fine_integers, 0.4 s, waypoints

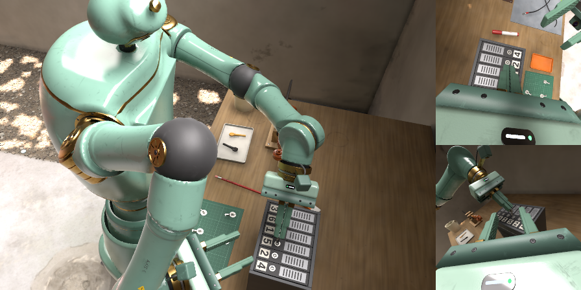R 407 -347 251, 78 61 -12, 59 -79 -14, 45. L 487 -274 212, -8 -63 -77, -99 12 0, 1. Camera 421 -656 882, -12 67 -73, 98 17 0
40720,-34739,25059,-19657,-5244,-16553,4498,48672,-27356,21212,16898,-19185,6157,80

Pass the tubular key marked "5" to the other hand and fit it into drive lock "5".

40730,-34735,25051,-19659,-5243,-16550,4498,48814,-27258,20423,16955,-19285,6118,0
